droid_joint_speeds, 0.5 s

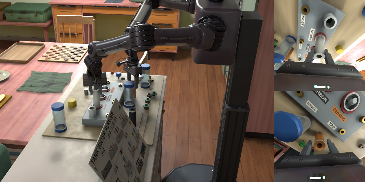R joints 96 16 -118 97 -63 3 125, 436 -44 92, 0 0 -100, 71 -71 0, 53. L joints 100 33 -124 79 -43 23 68, 592 141 134, 10 -36 -93, 97 26 0, 34. Torso joints 839. Base. Camera 180 1504 922, 13 -86 -49, -99 -15 0

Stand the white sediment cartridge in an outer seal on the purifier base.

[0.00, -0.01, 0.00, -0.02, 0.00, 0.01, -0.01, 0.52, 0.00, 0.00, 0.00, -0.01, 0.00, 0.00, 0.00, 0.75, 0.000, 0.000, 0.000, 0.000]
